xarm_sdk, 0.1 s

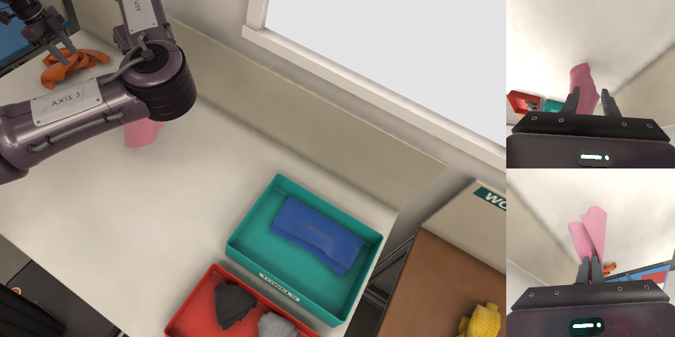R 543 -98 1227, 11 29 -95, -94 34 0, 4. L 500 149 1129, 17 -41 -90, 93 37 1, 40. Base. Camera 37 -680 1872, 51 21 -83, 54 -84 12
right.set_servo_cartesian([542.9, -98.1, 1227.3, -179.7, 17.9, -109.5])
right.set_gripper_position(31)
left.set_servo_cartesian([500.1, 149.4, 1128.8, 179.7, 26.1, 111.6])
left.set_gripper_position(312)
base.move(0.0, 0.0, 0.0)

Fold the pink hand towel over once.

right.set_servo_cartesian([531.9, -122.6, 1211.6, -180.1, 16.7, -115.8])
right.set_gripper_position(45)
left.set_servo_cartesian([500.9, 147.2, 1126.9, 179.6, 23.9, 104.0])
base.move(0.1, 0.0, 0.0)
